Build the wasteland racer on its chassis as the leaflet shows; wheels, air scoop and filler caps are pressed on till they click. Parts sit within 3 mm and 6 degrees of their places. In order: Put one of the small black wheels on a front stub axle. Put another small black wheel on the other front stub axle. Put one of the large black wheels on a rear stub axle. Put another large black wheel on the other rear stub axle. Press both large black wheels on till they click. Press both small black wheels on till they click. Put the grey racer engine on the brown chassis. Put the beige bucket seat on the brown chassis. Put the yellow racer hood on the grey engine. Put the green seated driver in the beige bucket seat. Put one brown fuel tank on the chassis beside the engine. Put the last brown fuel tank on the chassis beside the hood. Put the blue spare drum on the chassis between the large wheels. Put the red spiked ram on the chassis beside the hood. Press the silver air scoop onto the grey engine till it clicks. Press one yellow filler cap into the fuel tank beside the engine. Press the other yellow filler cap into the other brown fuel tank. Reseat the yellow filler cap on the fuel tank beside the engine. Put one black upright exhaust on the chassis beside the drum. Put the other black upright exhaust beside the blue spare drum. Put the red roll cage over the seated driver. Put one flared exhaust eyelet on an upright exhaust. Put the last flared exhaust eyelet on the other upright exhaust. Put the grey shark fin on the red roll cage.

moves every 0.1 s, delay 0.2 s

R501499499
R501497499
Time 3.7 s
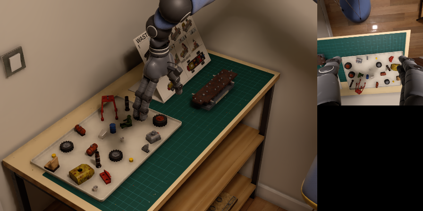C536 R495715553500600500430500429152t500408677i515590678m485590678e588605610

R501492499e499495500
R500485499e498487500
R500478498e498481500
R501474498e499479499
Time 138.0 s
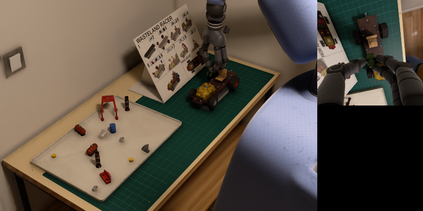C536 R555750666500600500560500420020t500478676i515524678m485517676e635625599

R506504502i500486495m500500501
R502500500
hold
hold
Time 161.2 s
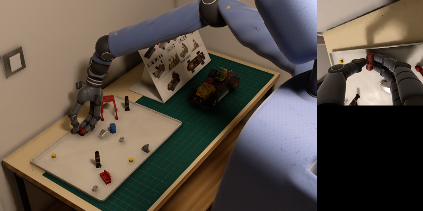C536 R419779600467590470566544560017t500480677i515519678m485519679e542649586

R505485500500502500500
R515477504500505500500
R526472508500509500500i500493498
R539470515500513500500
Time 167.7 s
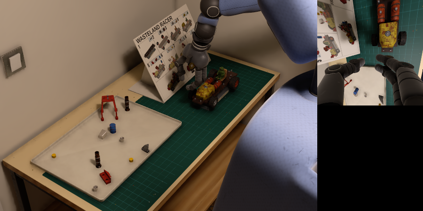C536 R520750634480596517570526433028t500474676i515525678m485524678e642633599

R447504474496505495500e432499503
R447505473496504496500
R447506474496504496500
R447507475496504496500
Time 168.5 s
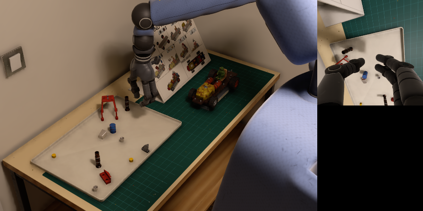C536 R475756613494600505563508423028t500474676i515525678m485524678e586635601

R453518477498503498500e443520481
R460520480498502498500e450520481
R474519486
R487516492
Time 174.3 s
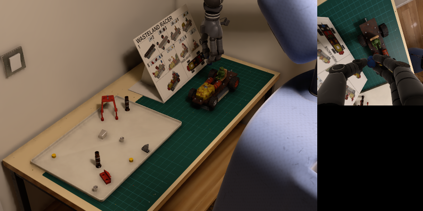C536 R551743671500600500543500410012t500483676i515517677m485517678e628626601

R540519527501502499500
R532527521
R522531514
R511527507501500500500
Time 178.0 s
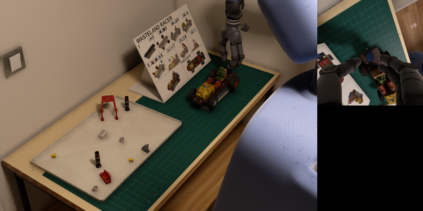C536 R570754683499600498541498409054t500461676i515537678m485537678e636633601

R465480455501496500500
R464485453500496500500
R463490453500496500500
R463493452500496501500e491497501
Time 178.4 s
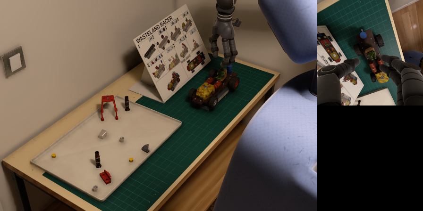C536 R556743667499600500547501412056t500460676i515539678m485538678e639627599

R463496452500495501500e490497501
R463497452500495501500e486499502
R463499452501496501500e483501503
R463500451501496501500e480501503
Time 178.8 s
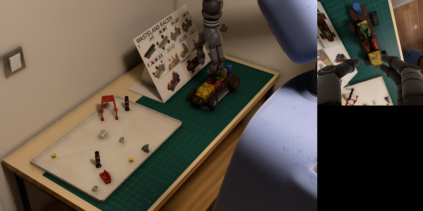C536 R541741647498600501552502415056t500460676i515539678m485538678e635625599

R464501452500496501500e478501503
R464503452500496501500e475502503
R463504453500495501500e472502503
R464505453501495500500
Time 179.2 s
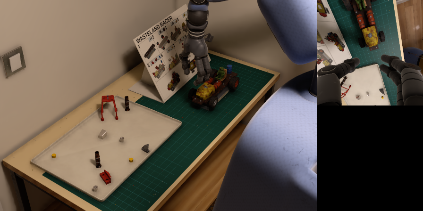C536 R527742630498600503556504418056t500460676i515539678m485539678e629624600

R464505453501496501500
R463506452501496501500
R464506452500496501500e462504500
R464508452500496501500e461503499
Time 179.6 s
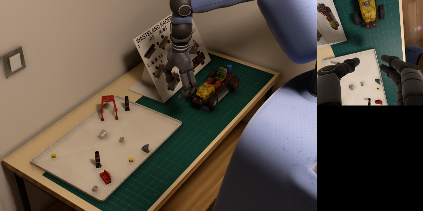C536 R511745611497600505562505422056t500460676i515539678m485539678e616624601

R464508454501496501500
R464509453501496501500
R464510453501496501500
R464511454501496501500e455506493
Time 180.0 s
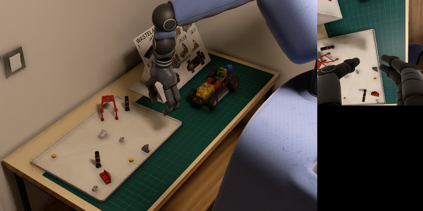C536 R495748591496600506566507425056t500460676i515539678m485539678e599625601

R464511454501496501500
R464512453501496501500
R465513453500496500500
R464514454501497501500
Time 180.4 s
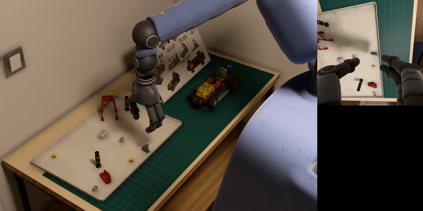C536 R477754570495600507571509430056t500460676i515539678m485539678e573629597

R465516455501497501500e452513483
R466517456501497501500e453513481
R468518459501497501500e457515481
R472521464
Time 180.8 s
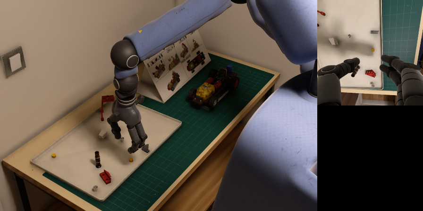C536 R462761551494600508574510434056t500460676i515539678m485539678e552634590

R480519475
R489516486
R496509494
R499503497
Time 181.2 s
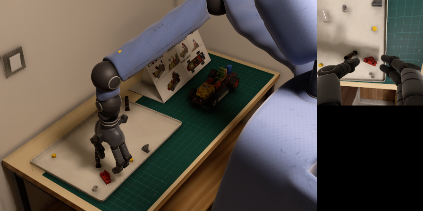C536 R452769539494599509575510435056t500460676i515539678m485539678e540639584

hold
hold
hold
R500504499500499500500
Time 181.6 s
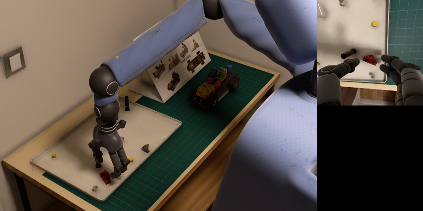C536 R451771538493599509575511435056t500460676i515539678m485539678e539641584

R500508499
R500512500
R499514500
R499513500
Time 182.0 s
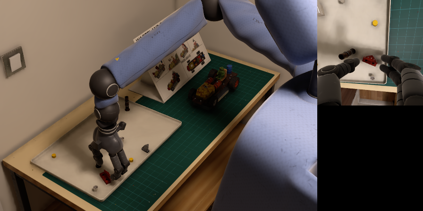C536 R451774538493599508576511436056t500460676i515539678m485539678e539643584

R499509499
hold
hold
R500499499
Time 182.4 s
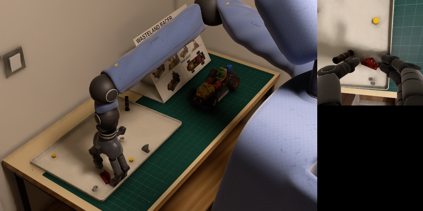C536 R450779538493599508576511436056t500460676i515539678m485539678e538647583

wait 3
Rt500508500i500492500m500492500
R500500499t500511500i500489500m500488500
Rt500511500i500489500m500488500
Rt500501500i500499500m500499500
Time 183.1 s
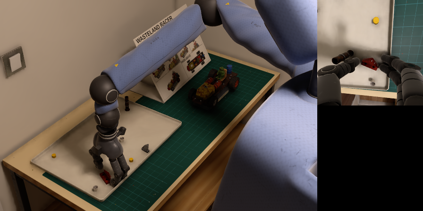C536 R450779538493599508576511436054t500461676i515538678m485537678e538647583

Rt500505499i500497499m500497499
Rt500504499i500498500
Rt500506499i500496500m500495499
Rt500501501i500499501m500499501
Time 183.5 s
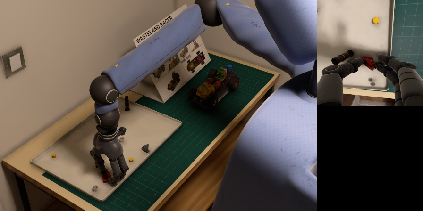C536 R450780538493599508576511436036t500471676i515529677m485528678e538647583

R500498498t500500501m500500501
R500497498t500503500i500497500m500497500
R501492500t500508498i500494499m500494499
R503487503500502500500t500499500i500499500m500499500
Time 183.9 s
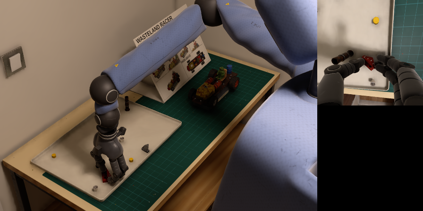C536 R450779538493599508576511436031t500473676i515527678m485527678e538647583

R510485510500509500500m500502500e511491506
R510490509500509500500m500503501
hold
hold
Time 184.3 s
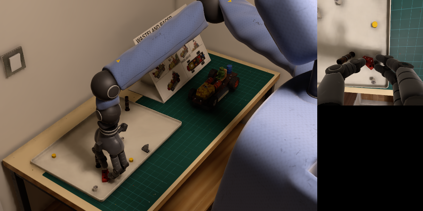C536 R452776540493599509572511432026t500475676i515524678m485524678e541644585

hold
R500494498500493500500t500492501i500508501m500508500
R500490498500485499500t500487501i500513501m500513500
R499490498500475498500t500488500i500512500
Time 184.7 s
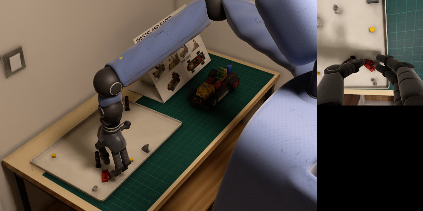C536 R453775541494599509571511430030t500473676i515526678m485526678e542643586

R498493497500467498500
R498494497501462498500e498485497
R498495497501459498500t500499500e497484496
R497496496500458498500e497486496
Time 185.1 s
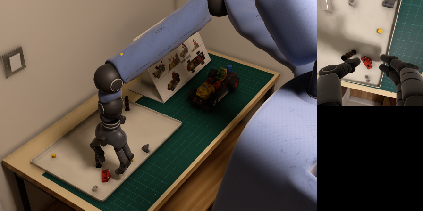C536 R453771541493600506592509463055t500460676i515538678m485538678e542637585

R498496497500459497500
R498496497500459497500
R498496497500459498500
R497496497500459498500e492485492
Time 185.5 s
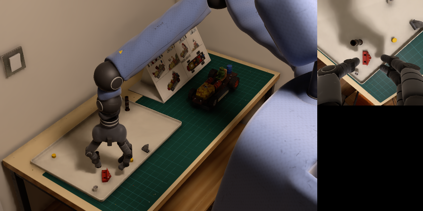C536 R452770540494600503599506516056t500460677i515538678m485539678e541632583

R497497497501458498500e488484489
R497497497501459498500
R498498496500459497500
R498498497500461497500
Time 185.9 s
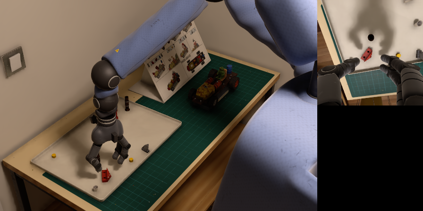C536 R451769539496600500572503570056t500460677i515538678m485539678e537625580

R497500496500466498500e487488487
R498503497500475499500
R498504498500485499500
R500504498500493499500
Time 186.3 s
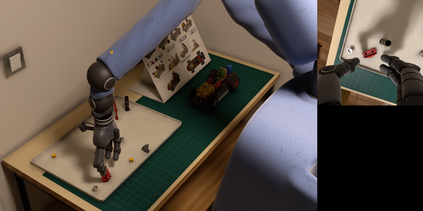C536 R450769538500600499519501598056t500460677i515538678m485539678e531618574

hold
R500500498
hold
hold
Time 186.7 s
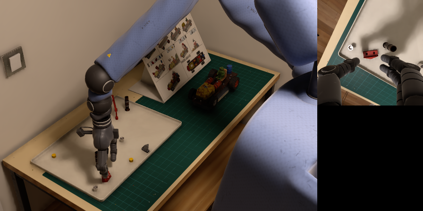C536 R450771538501600499509501600056t500460677i515538678m485539678e530618573

hold
R500503499
R500508499501501501500
R501511499
R501511498
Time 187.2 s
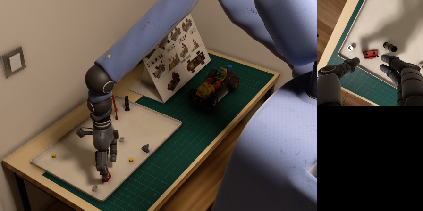C536 R450772538501600499509501600056t500460677i515538678m485539678e529619573

R500512499
R500512499
R500511499
R500508499
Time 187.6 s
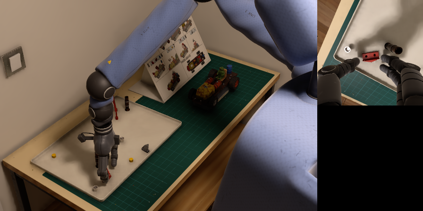C536 R450778538500600500510500599056t500460677i515538678m485539678e528622573

R500504499
hold
hold
Rt500508500i500492500m500491500
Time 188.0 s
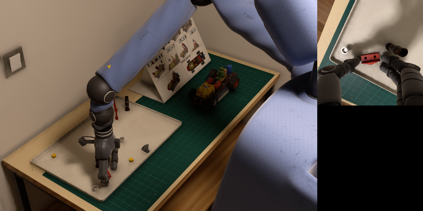C536 R450781538500600500510500599056t500460677i515538678m485539678e528625573

R499500498t500512500i500488500m500488500
Rt500512500i500488500m500488500
Rt500502499i500498499m500500499
Rt500505498i500494498m500500499
Rt500509496i500490497m500498498
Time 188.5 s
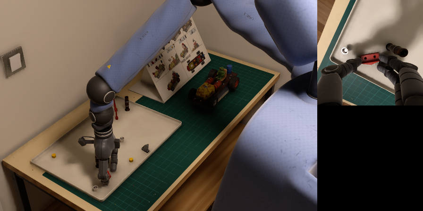C536 R450781538500600500510500599043t500466677i515534679m485529678e527625573

Ri500491498
Rt500511497i500488498m500494499
R500499499
R501498499
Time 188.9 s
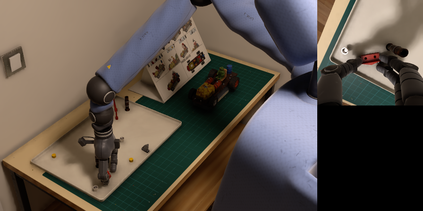C536 R450781538500600500510500599041t500467676i515534678m485527677e527625573

R502493501499502500500t500510498i500486497m500498500
R505488505500505500500
R514483516500513500500
R524481526500521500500
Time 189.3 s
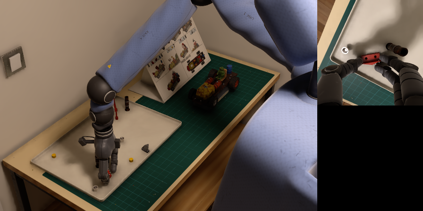C536 R450780538500600499511501599038t500469676i515535679m485523676e528625574

R532481535500528500500t500510498i500484497m500499500
R536483540500532500500e547496527
R537485542500534499500e547498525
R537486542500534499500e548499523
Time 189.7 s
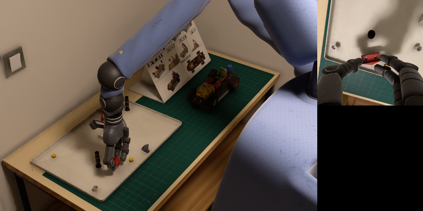C536 R459773549499600500539500592038t500469676i515535679m485522676e542622582

R537487542500534499500
R537488542500534500500
R538489543500534499500
R539490543500533499500e547503514
